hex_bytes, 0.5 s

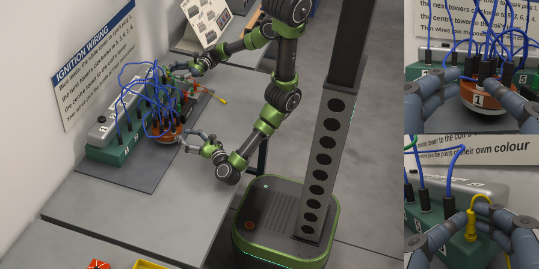R -142 1319 1810, -95 -2 -32, -32 -10 94, 6, tips 0 -13 145, 12 10 147, -12 10 146. L -71 1324 1413, -87 -16 47, 47 0 88, 28, tips 0 23 146, 12 -22 147, -12 -22 147. Base. Camera 1420, 0 68 73, 100 0 0

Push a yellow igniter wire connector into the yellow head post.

7547E87EB800800800FFF8008008008007F4805800800800800800800800800800C86800800800800800800800800800800800800
